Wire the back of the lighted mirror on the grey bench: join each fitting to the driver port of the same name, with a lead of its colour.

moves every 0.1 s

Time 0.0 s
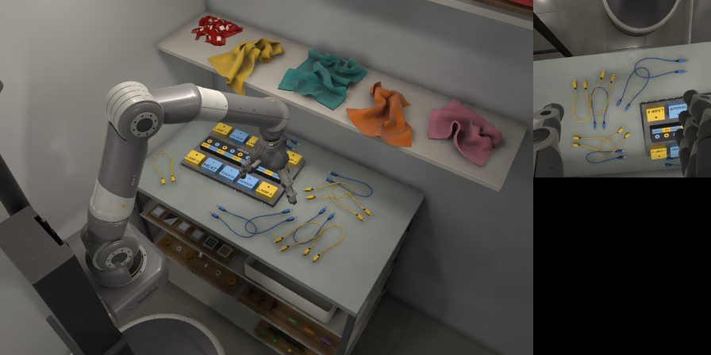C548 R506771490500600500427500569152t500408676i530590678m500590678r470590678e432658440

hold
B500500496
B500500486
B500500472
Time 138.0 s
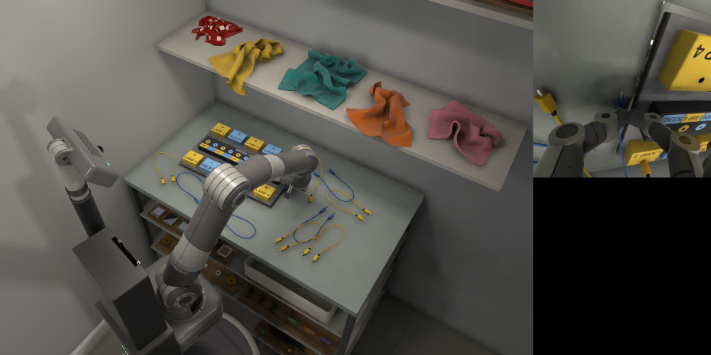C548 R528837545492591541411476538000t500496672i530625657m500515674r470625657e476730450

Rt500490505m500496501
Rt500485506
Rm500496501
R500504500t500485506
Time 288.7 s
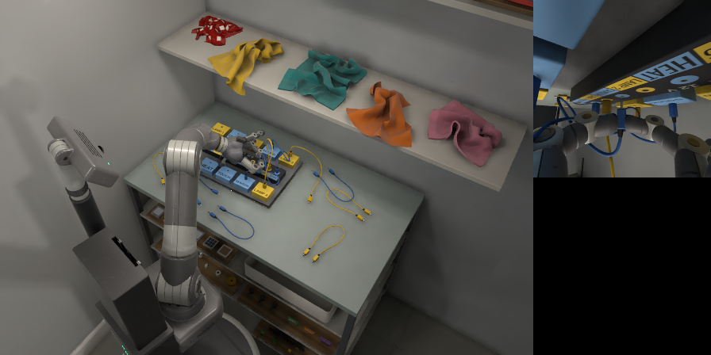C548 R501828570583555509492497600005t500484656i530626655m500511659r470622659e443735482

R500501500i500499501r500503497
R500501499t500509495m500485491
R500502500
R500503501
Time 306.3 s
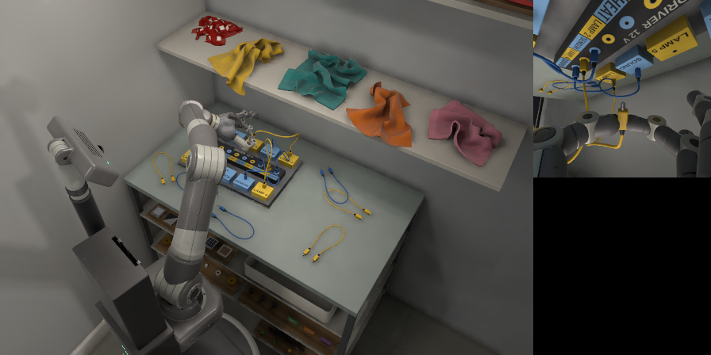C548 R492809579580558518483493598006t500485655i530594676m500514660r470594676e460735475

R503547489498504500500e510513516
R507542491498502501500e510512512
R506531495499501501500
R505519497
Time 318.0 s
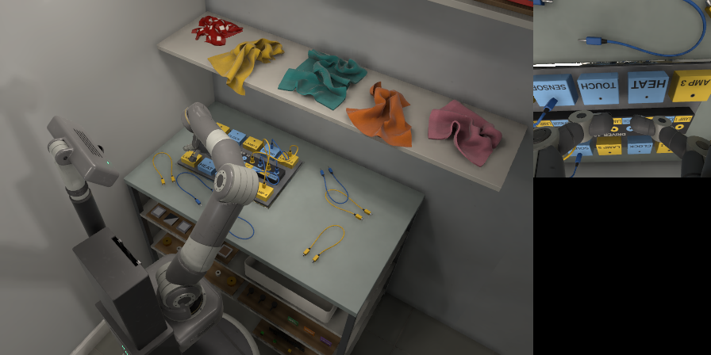C548 R454819563512596525416496554019t500477658i530625657m500520660r470625657e483736456

R479504473490468504500e520512496
R480505473489467502500e516511501
R481507472489467501500
R483512468489468500500
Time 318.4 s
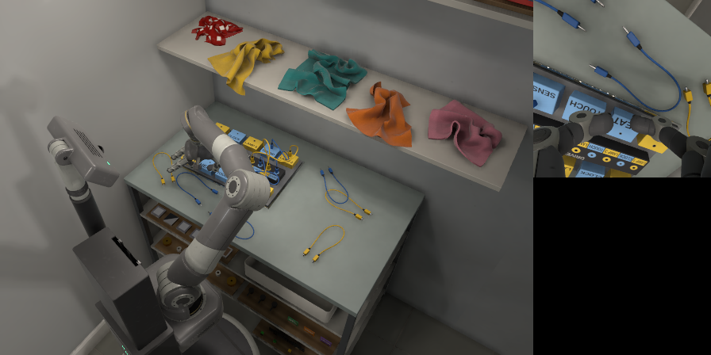C548 R444822551499599513400498507019t500477658i530625657m500520660r470625657e490740455

R485516464490468499500
R488521463491471498500
R491524465492475497500e508507502
R495521474495482498500
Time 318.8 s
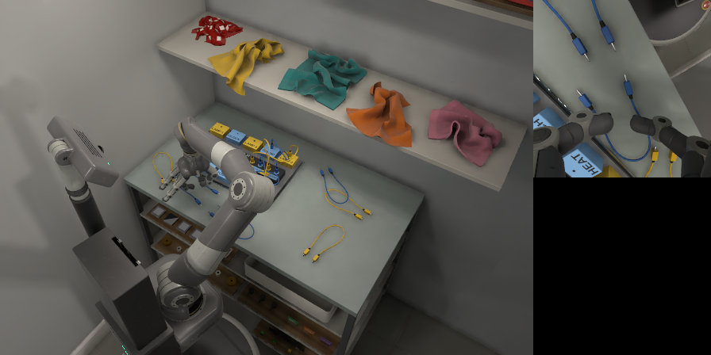C548 R438830535500600499407500463019t500477658i530625657m500520660r470625657e493742455

R497515485497490499500
R499508493498496499500
R499503499499499500500
R500500500
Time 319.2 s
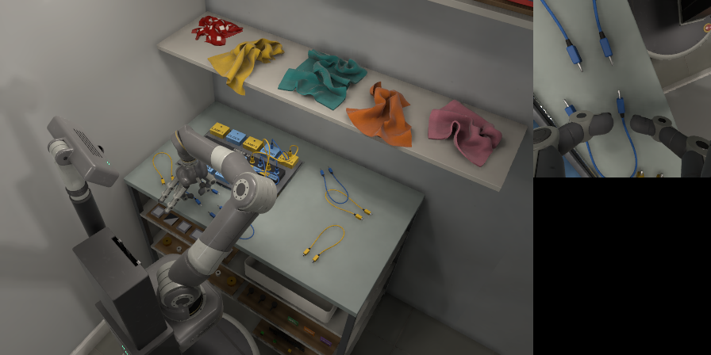C548 R437835531502600497411500454019t500477658i530625657m500520660r470625657e494743456

hold
R500500500500500500500
R500505500501497500500
R500510500501494500500
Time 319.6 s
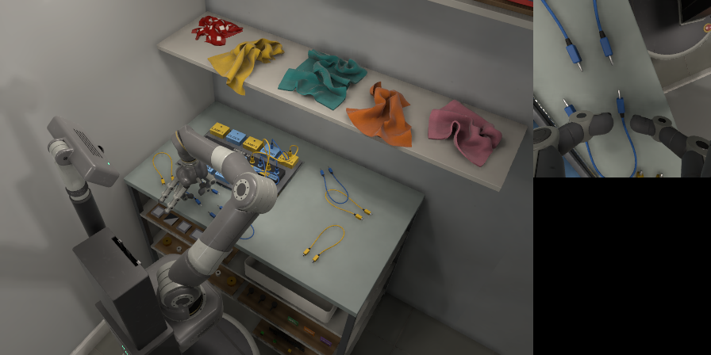C548 R437836531501600497412500453019t500477658i530625657m500520660r470625657e494744456

R500515500501493500500
R500519500501494500500
R500517500
R500512500
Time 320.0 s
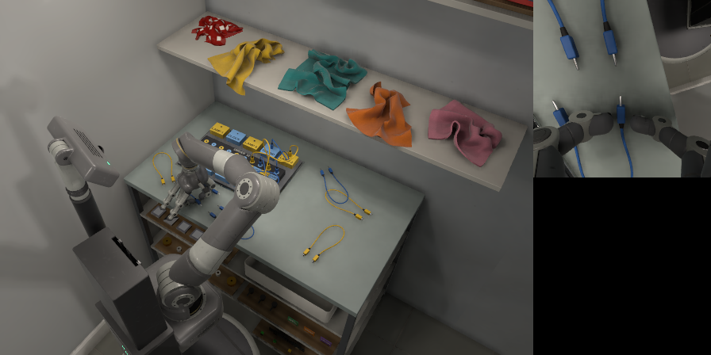C548 R437843531501600498416500446019t500477658i530625657m500520660r470625657e496746458

R500506500
R500502500
hold
hold
R500502500t500505500m500495500
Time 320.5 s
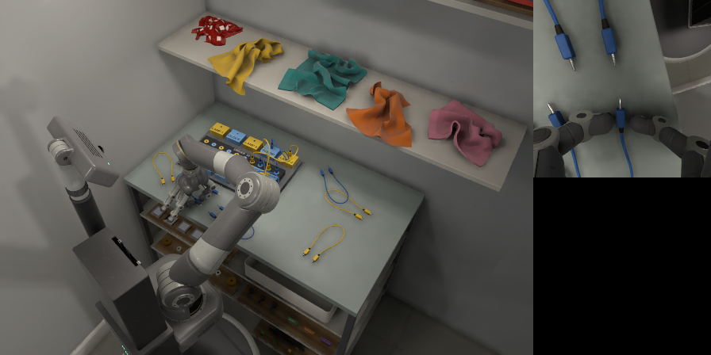C548 R437844531501600499416500446019t500477658i530625657m500520660r470625657e496746459

R500503500
hold
Rt500503501m500496501
Rt500503501m500496501
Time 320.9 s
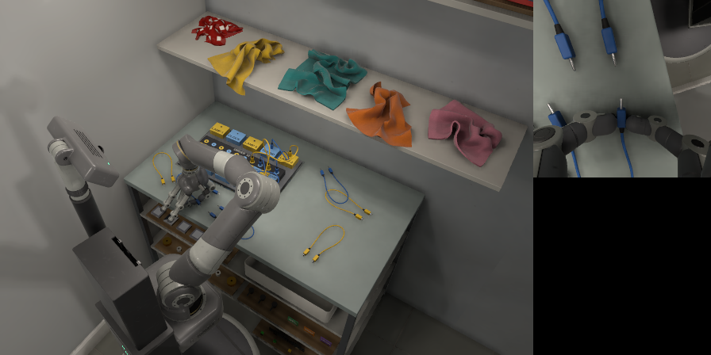C548 R437844531501600499416501446009t500482658i530625657m500514660r470625657e496746459

Rt500500501m500499501
R500503500500500500500t500503498i500498502m500494497r500497502
Rt500508495i500495505m500486492r500493506
Rt500512492i500492507m500480487r500493506
Rt500511494i500492507m500482489r500492506
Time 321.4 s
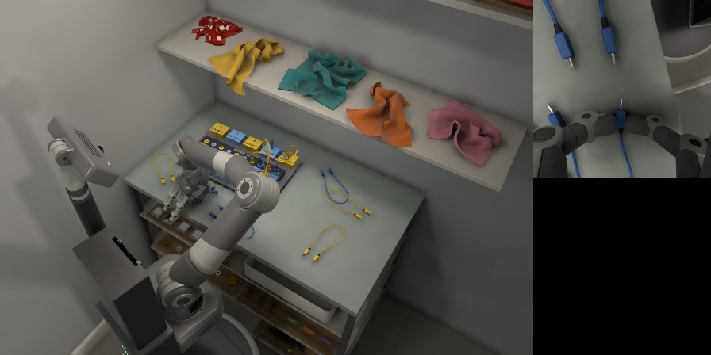C548 R437845531501600499416501446005t500484656i530620661m500512658r470619662e496747459

Rt500512494i500492506m500481489r500492506
Ri500492506r500492506
Ri500493505r500492505
Ri500493505r500492505
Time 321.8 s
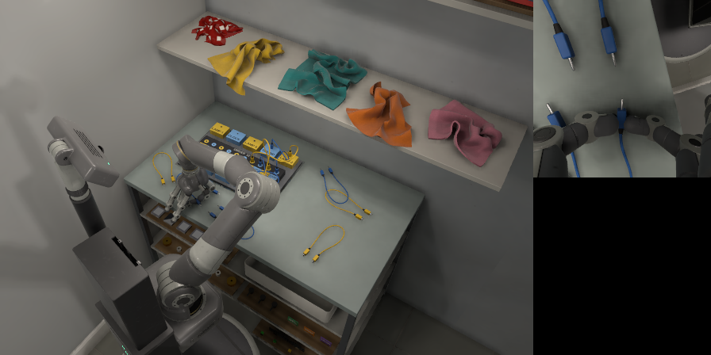C548 R437845531501600499416501446005t500484656i530611668m500512658r470610669e496747459

R500498500i500495503m500480489r500492505
R500494500i500498501r500492505
R500488502503502502500
R499483506506504504500i500497501
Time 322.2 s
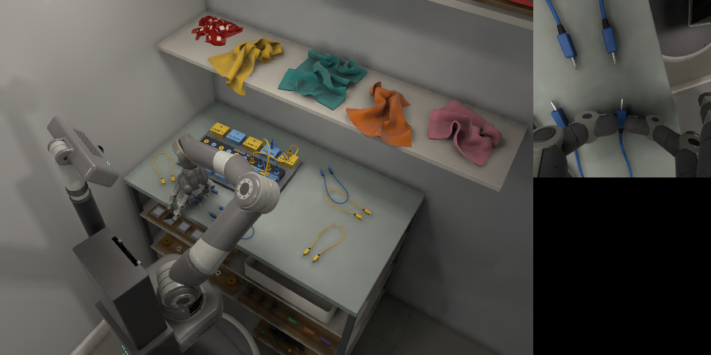C548 R437842531500600501415501447005t500484656i530607671m500512659r470601674e496746457

R498481511511507507500e515505481
R496481517515511510500i500495503m500480488
R496481519519513512500i500494503
R495482522522514512500
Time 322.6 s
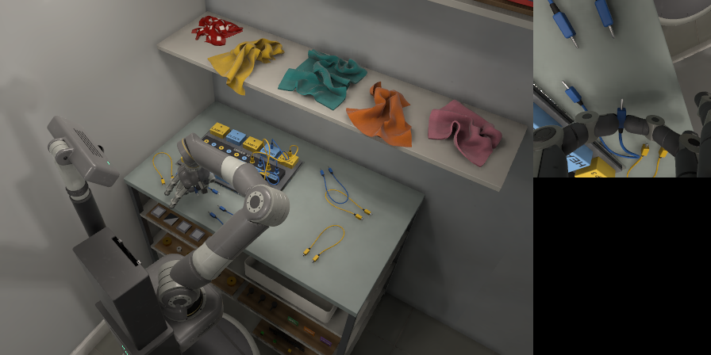C548 R436835538491598519409499458005t500484656i530602673m500512659r470599675e503749446

R499484525523515511500
R503487528524514509500i500497501
R507490529522513507500e501499482
R510493529520511505500i500497501e497496489
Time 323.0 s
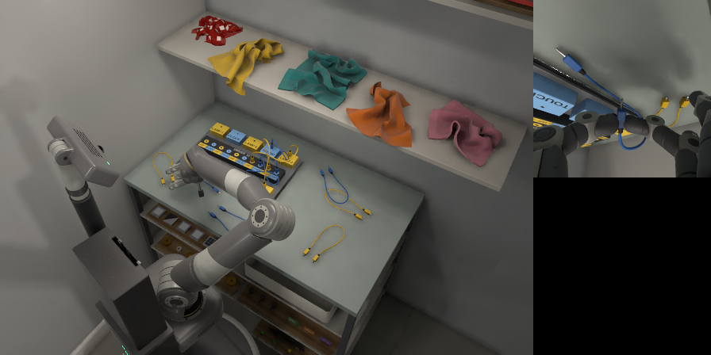C548 R437827552486581557402497481005t500484656i530596676m500512659r470599675e506749437

R512496528518510504500e493492494
R511497525517509503500e492491500
R511497523515508501500e492492505
R510498522514508501500e497499512
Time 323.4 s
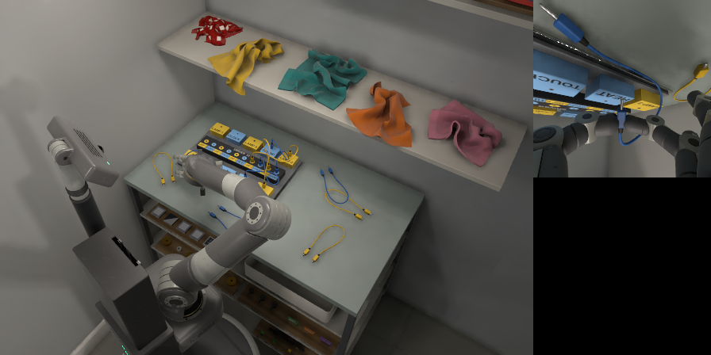C548 R442825563493564576400496494005t500484656i530595676m500512659r470599675e502746437

R510499524515508500500
R511500527515508500500
R509501525513507500500
R505503519509505500500
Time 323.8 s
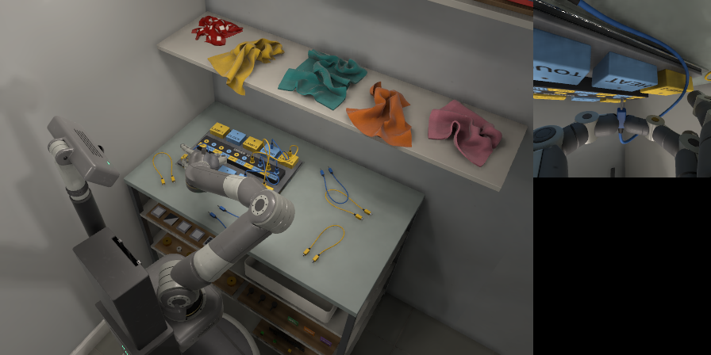C548 R446825573501549587400495504005t500484656i530594676m500512659r470599675e506752447

R502503512505503500500
R502502506
hold
hold
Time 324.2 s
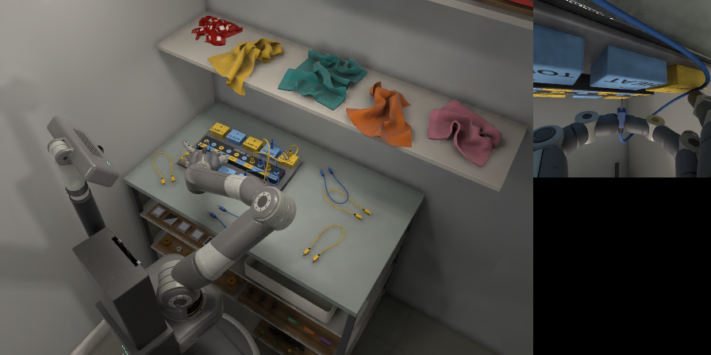C548 R448825578504544590400495507005t500484656i530595676m500512659r470599675e507754451

hold
hold
R500503501499493499500
R500506502498487499500
R500508501497485499500
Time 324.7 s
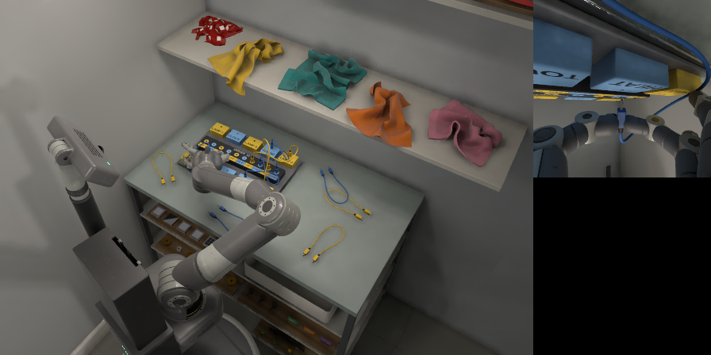C548 R447826579493545589400495495005t500484656i530596675m500512659r470599675e510757448

R499509500498486499500
R500506500499492499500
R500502500500497499500
hold
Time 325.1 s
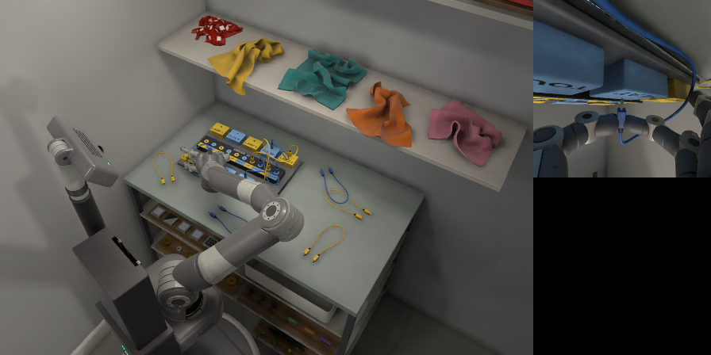C548 R447829578484547587401496485005t500484656i530595676m500512659r470599675e513759445

hold
R501500500
R501501500t500510495m500484491
Rt500508497m500486493
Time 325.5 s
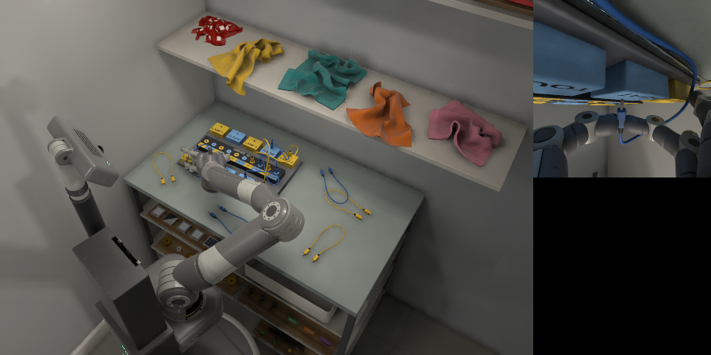C548 R447829578484547587401496485005t500484656i530596676m500512659r470599675e513760445

R500502499t500507497m500488494
R500501497
R501500496t500506498m500489495
R501500495499500500500m500490495
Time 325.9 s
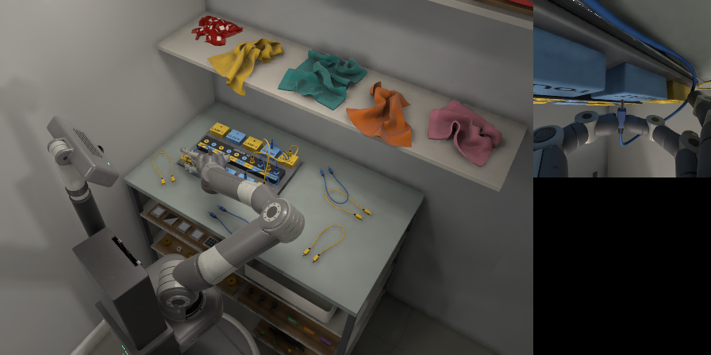C548 R447829577485547587401496485005t500483657i530595676m500512660r470599675e513760444

R501500494497500500500
R501500494496500499500t500506497
R500500495495499499500m500491495
R500501498494499499500
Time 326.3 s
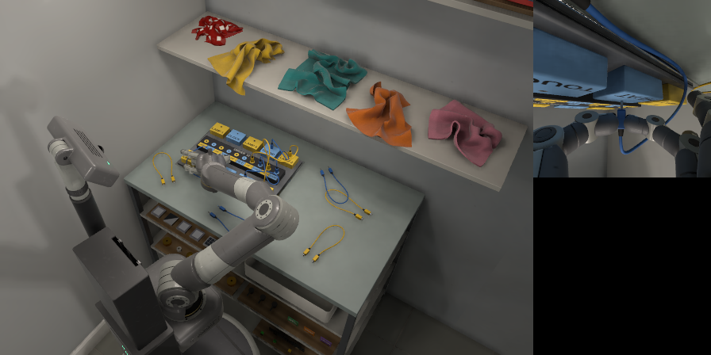C548 R447829575484552584401496484006t500483658i530595676m500512660r470599675e509753442

R500502499495500499500
R500501500497500499500t500505497
R501501500
Rm500491496
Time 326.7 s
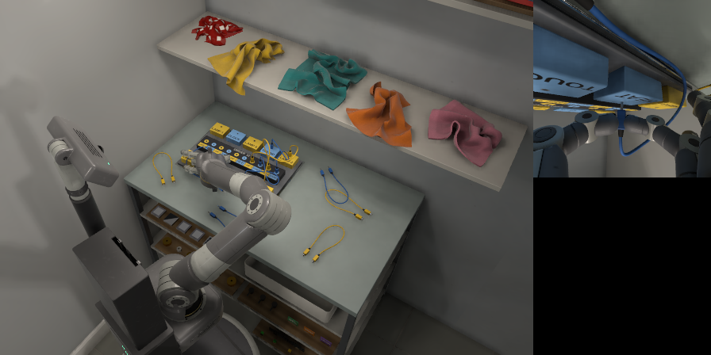C548 R447830575485556582401496484006t500483658i530595676m500512660r470599675e503747442

hold
Rt500506497i500501499m500489495r500500499
Rt500510494i500503499m500483490r500501499
Rt500512493i500502499m500480488r500499500
Rt500513493r500497501
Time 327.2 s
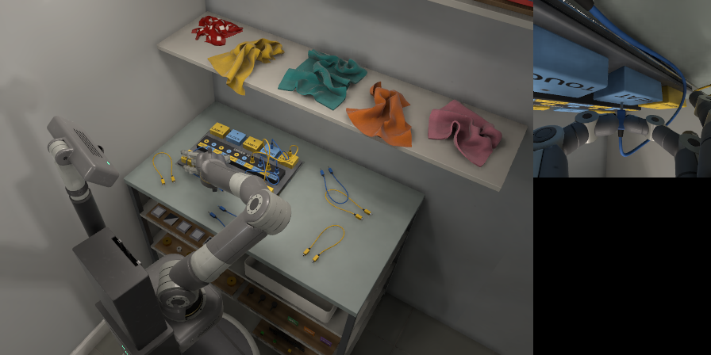C548 R447830575485556582401496484005t500484657i530597675m500512660r470599674e503747442

Ri500498501
R501502498504500501500m500480487r500497501
R501502497508501502500
R501502498507501502500
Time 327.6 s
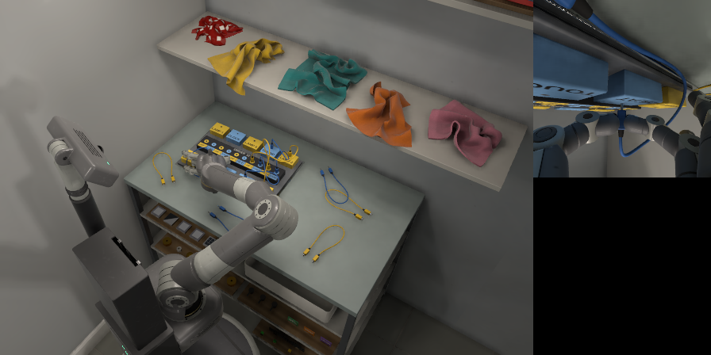C548 R448830574485551585401496485004t500485657i530595676m500512660r470595676e510755442

R500502500
R500502500
R500502500
R500502500
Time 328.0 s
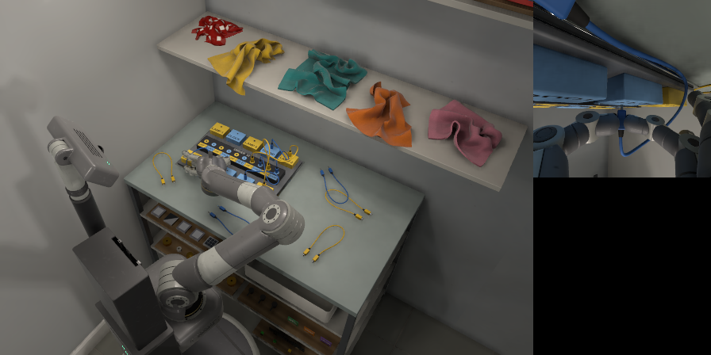C548 R447830574485549586401496485004t500485657i530595676m500512660r470595676e513759442

hold
hold
Rt500509496m500484491
R500500500t500503498m500494497
Rt500499500m500501500
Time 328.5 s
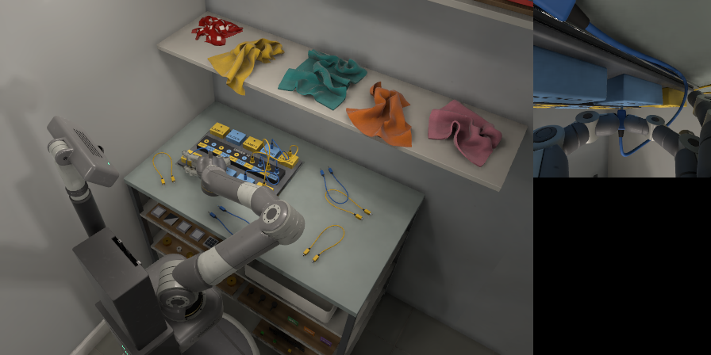C548 R448831574485549586401496485005t500484657i530595676m500512660r470595676e513759442

Rt500498500m500502500
R501500500496500499500t500497500m500503500
R501500501492499498500t500497500e476471500
R499498501490499498500e471467501
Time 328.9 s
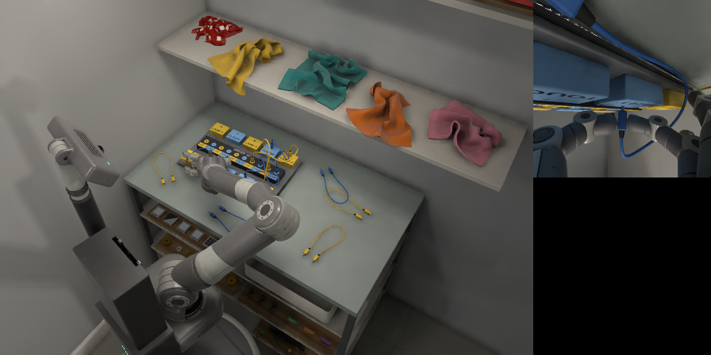C548 R448831574485552584401496485010t500482658i530595676m500515660r470595676e508753442

R500498500490500499500t500499500i500505497m500502500r500505498
R499497500491500499500i500512494r500512494
R499498501492500499500i500515492r500515492e459468502
R500498501493500499500i500518489r500516490
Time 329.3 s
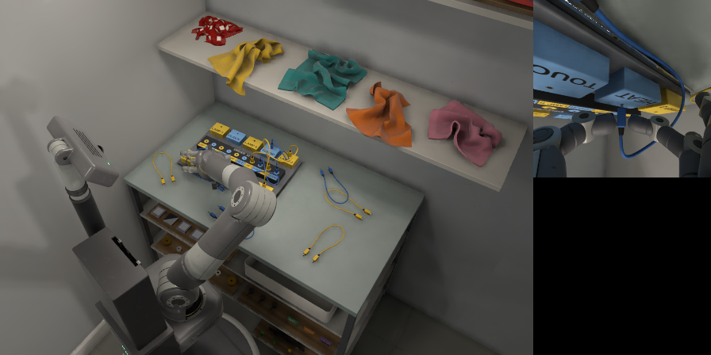C548 R447830574486565575401496485014t500480657i530605671m500517660r470605671e492738443

R501498502494500499500i500515489r500515489e486492503
R500498501494500499500i500513490r500513490e503503504
R499499500493500500500r500509493e513509505
R500499500493499500500i500505496r500506496
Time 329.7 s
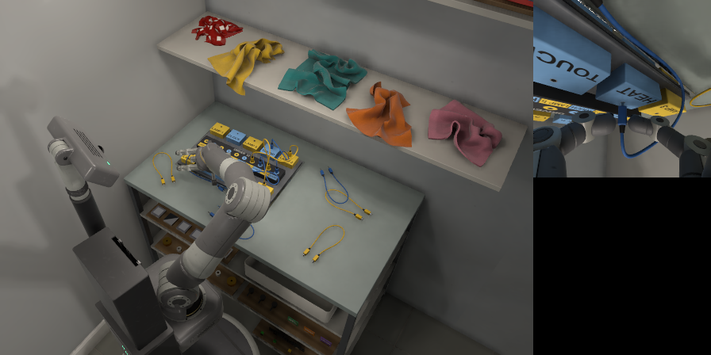C548 R448829575486572568401495485014t500480657i530622659m500518660r470621659e490737444

R499499500494499499500
R500500500494500499500r500501499
R499499500493500499500i500501499e502504508
R500498501492500499500
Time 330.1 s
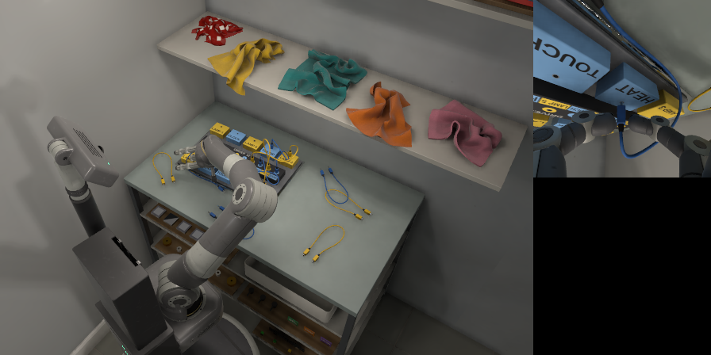C548 R448829574486578561401495485014t500480657i530624657m500518660r470624657e494741447

R500498501486499498500e493500518
R500497502479499497500e481496530
R499496502475499496500e473495537
R498495502475498496500e474501541
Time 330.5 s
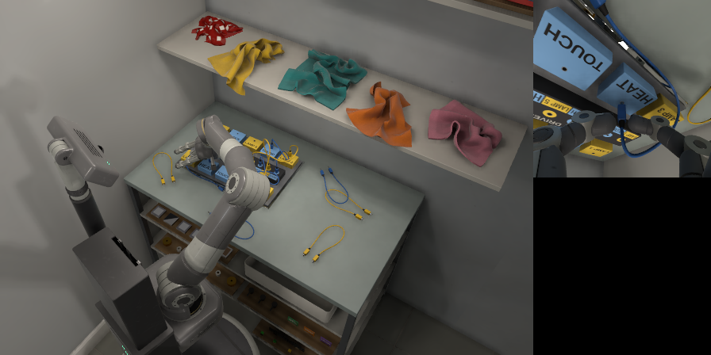C548 R448828574489592536401494485014t500480657i530624657m500518660r470624657e488740459

R498495502481499497500
R500498501490500498500
R501499499
hold
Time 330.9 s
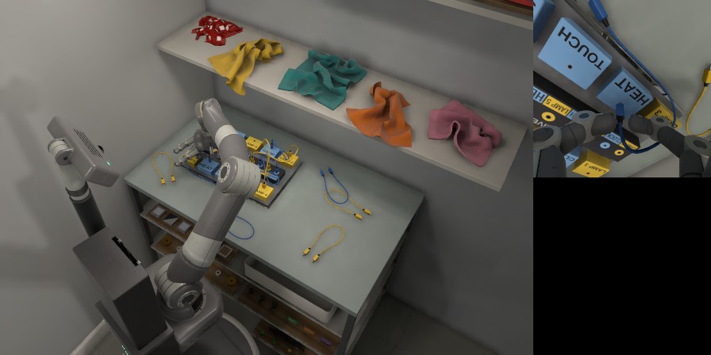C548 R447827574490598519401493484014t500480657i530624657m500518660r470624657e483742468

hold
R501501501t500505501m500495500
hold
Rt500505500m500495500
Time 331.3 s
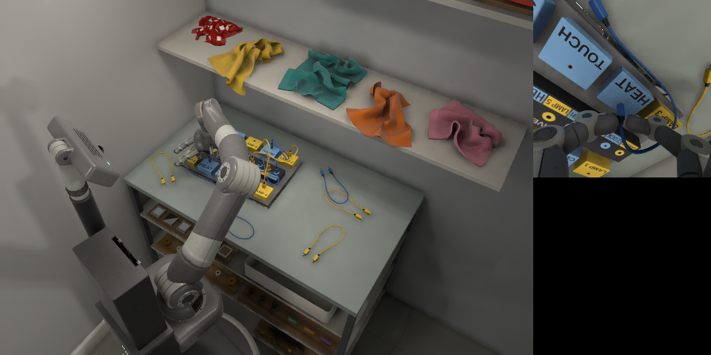C548 R447827575491598519401494485007t500484658i530624657m500514660r470624657e483742469

Rt500504500m500494500
Rt500501500m500494500
Rt500502497i500499501m500494496r500499501
R500501500t500512493i500495505m500482488r500495505
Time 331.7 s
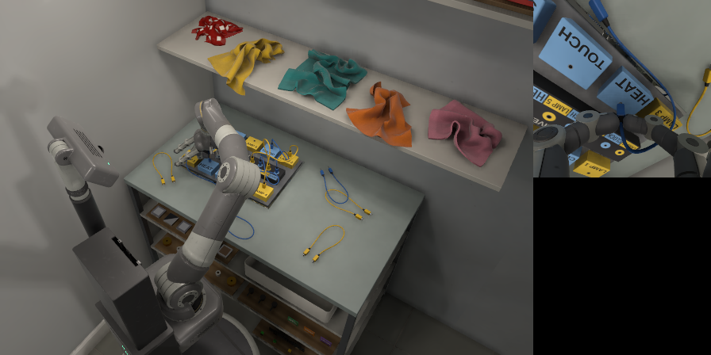C548 R447827575491598519401494485004t500484658i530624657m500511661r470624657e483742469

Rt500519488i500493506m500473480r500493506
R500503500t500521486i500493506m500470477r500492506
R499506500i500492506r500492506
R499509500i500492506r500492506
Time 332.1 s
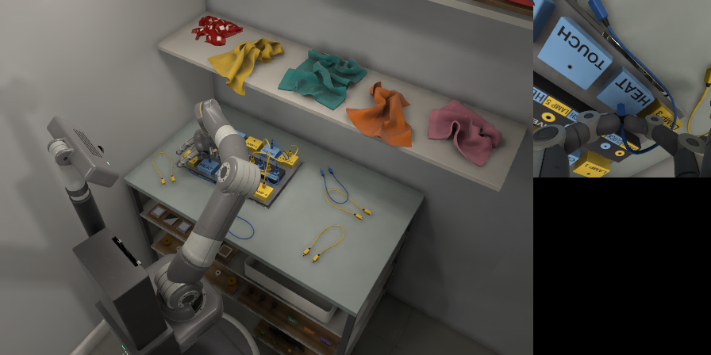C548 R447828575491598519401494485003t500485658i530617664m500512661r470615664e483742469

R500510501500500501500i500492506r500492505
R500511501i500492505r500492505
R500512501i500492505r500492505
R499514501t500520487r500492505
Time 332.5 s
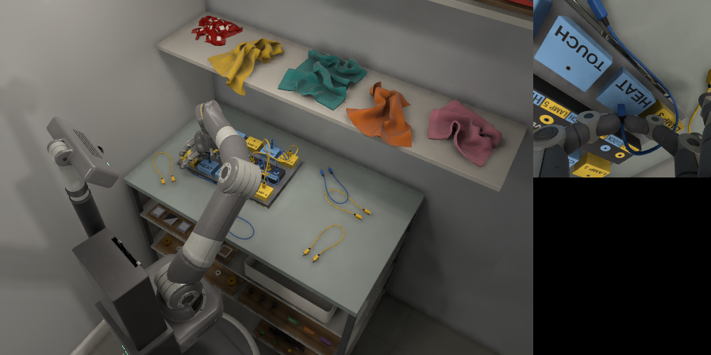C548 R447829575490597520401493484004t500485658i530605671m500512660r470605671e484742469

R499516501i500494503r500492505
R499517501
Ri500496502r500497501
Ri500496502m500468479
hold
R499514501t500519488i500497501m500469480r500499500
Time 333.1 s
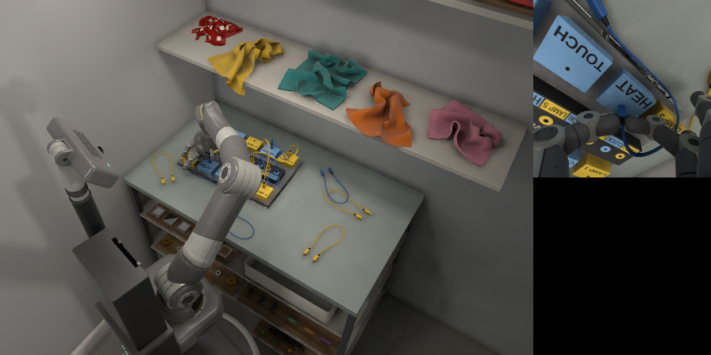C548 R447830575490597520401493485004t500485657i530598675m500513659r470598675e484742469

R500507501t500514492i500505497m500477486r500506497
R500500500t500502498i500517490m500493496r500517490
R501497498501501500500t500493500m500506500r500521486
R501493495502502500500t500492501i500516489m500509501r500519486
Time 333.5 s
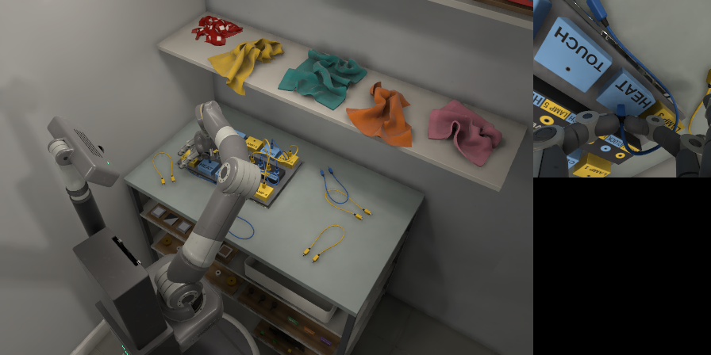C548 R447829575490597520401493485005t500484657i530610668m500512659r470611667e483742468

R501489487502504500500t500492501i500514489m500510501r500513490
R502488480502506500500t500496501m500505501r500507495
R505493469499511500500t500499500m500501500r500504497
R508500460496515499500
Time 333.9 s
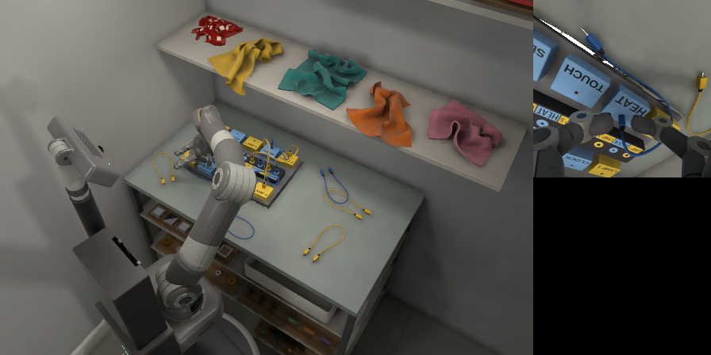C548 R449825563494597522400494499020t500477658i530624658m500521660r470625657e480735457

R511508458493516498500e487484474
R513513460491515499500e490490482
R513513471492511500500e494494489
R509510481494507500500e497498495
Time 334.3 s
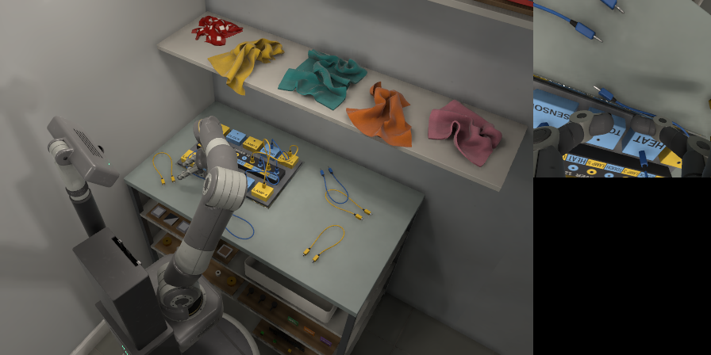C548 R454830548498599513402496519020t500478658i530624657m500520660r470625657e475729448

R504506491
R502502498499501500500
hold
hold
R502503500505502499500t500498500m500502500
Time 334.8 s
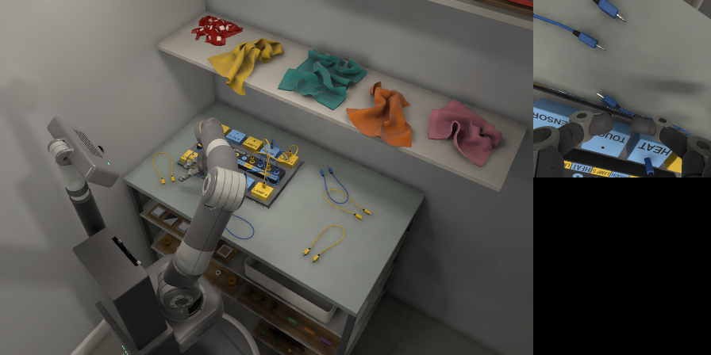C548 R455831546499599511402496521020t500478658i530624657m500520660r470625657e475729447

R504505500511504499500
R505506499515506499500
R507508500518508498500
R507510500520509497500t500499500e477488473
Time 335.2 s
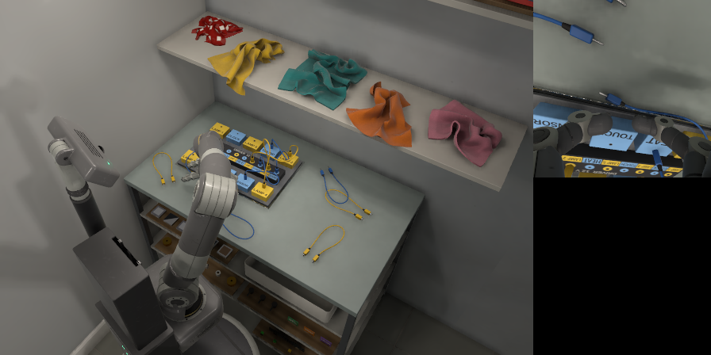C548 R457834547503595532405494529023t500476658i530624657m500522660r470625657e468725437

R507511500520508497500e469488480
R507513500518507497500e458488489
R503513499511505498500
R500510499505502499500
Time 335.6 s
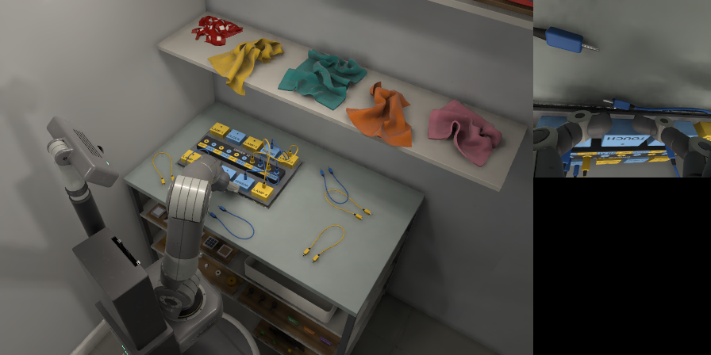C548 R460839547512584552408490537023t500476658i530624657m500522660r470625657e453720433

hold
hold
hold
hold
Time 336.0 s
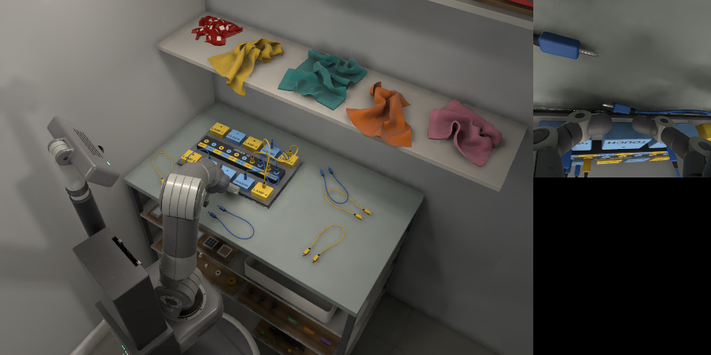C548 R460840547513583554408490538023t500476658i530624657m500522660r470625657e450720434

R500504500
R501508499
R500507499
R499504498
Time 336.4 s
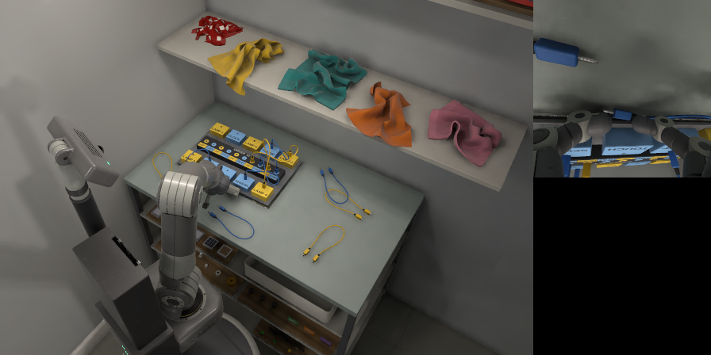C548 R460842547513583554408490537023t500476658i530624657m500522660r470625657e448720435

R497502496499499500500
R494501494
R491500493498498501500
R489500493497497502500
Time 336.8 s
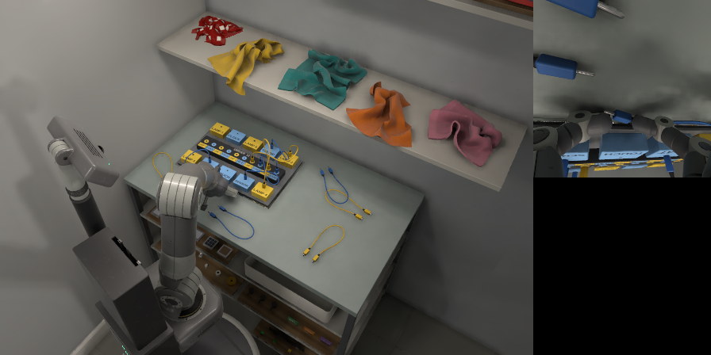C548 R457843545511584552407490536024t500476658i530624657m500522660r470625657e449720434

R489500492495495502500
R487500492494494502500
R486500492493493502500
R486500493493493502500
